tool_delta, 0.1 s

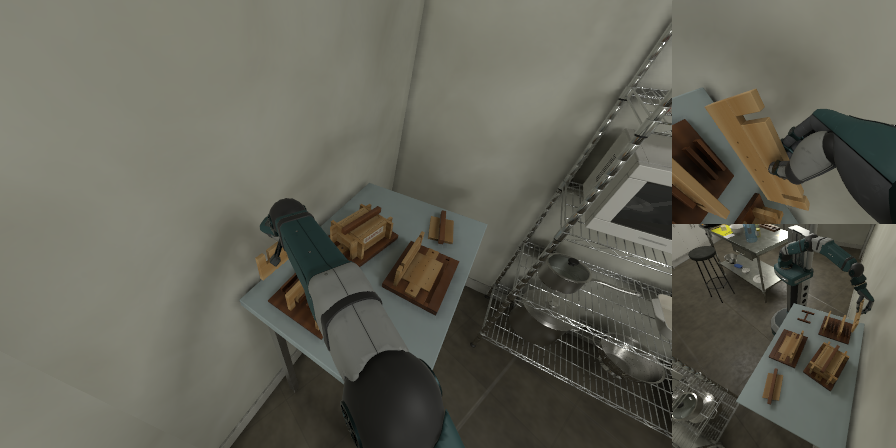R -147 524 526, 25 90 36, -82 0 57, 7, tips 15 35 125, 21 56 126, 4 56 126. Base. Head 65 41. Camera 1609, 0 66 75, 100 0 0

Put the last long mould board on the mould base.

R500500500500500500493t501517494i499489496m500492497 B502500501
